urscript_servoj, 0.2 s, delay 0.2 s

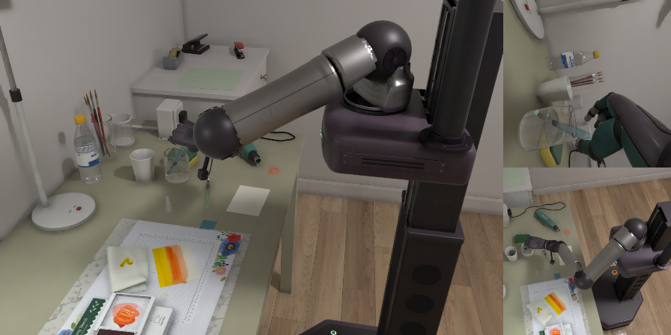R joints -29 112 -55 93 -143 47 -161, 585 -261 877, 36 -69 -63, 90 7 43, 19, tips 15 23 124, 15 71 125, 7 44 73, -10 41 65, -22 39 59. Torso joints 862. Camera 121 948 1561, 18 -84 -51, -98 -20 0
servoj([-0.4996, 1.9466, -0.9626, 1.6246, -2.4959, 0.8129, -2.8037])
rq_move(204)
set_thumb([0.015, 0.023, 0.124])
set_index([0.015, 0.071, 0.125])
set_middle([0.007, 0.044, 0.073])
set_ring([-0.010, 0.041, 0.065])
set_little([-0.022, 0.039, 0.059])
set_torso([0.862])

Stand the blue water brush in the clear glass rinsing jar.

servoj([-0.6306, 1.9125, -0.9406, 1.7419, -2.4759, 0.7939, -2.7739])
rq_move(135)
set_thumb([0.015, 0.005, 0.124])
set_index([0.015, 0.088, 0.125])
set_middle([0.007, 0.044, 0.074])
set_little([-0.021, 0.039, 0.059])
set_torso([0.861])
